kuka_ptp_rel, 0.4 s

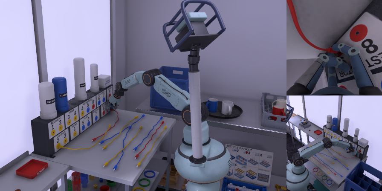R joints 26 55 59 12 29 -37, 701 -328 42, 49 -17 -85, 87 10 48, 20, tips 0 29 102, 12 -4 143, -12 -4 144. Torso joints 286. Base. Camera -283 1545 889, 33 -88 -33, -93 -36 2

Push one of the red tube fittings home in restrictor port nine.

PTP_REL {A1 3.08, A2 3.93, A3 -8.74, A4 12.80, A5 11.62, A6 -6.63}
GRIP(5.2)
